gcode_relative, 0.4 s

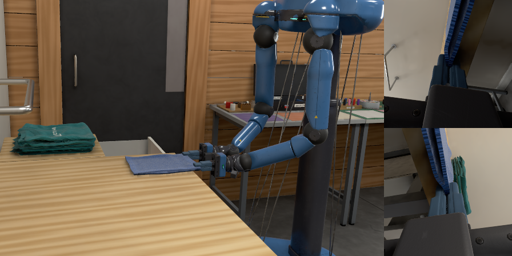R 502 -82 810, 100 2 -1, 1 0 100, 6. L 500 74 810, 100 2 -1, -1 0 -100, 6. Base. Camera 1076 1703 1384, -31 -92 -23, -95 31 4

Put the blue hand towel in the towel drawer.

T1 G91 G1 X5.5 Y-0.9 Z24.5 A-0.5 B4.4 C-0.5 S4.5
T2 G91 G1 X4.0 Y0.4 Z24.3 A0.1 B4.6 C0.0 S0.4
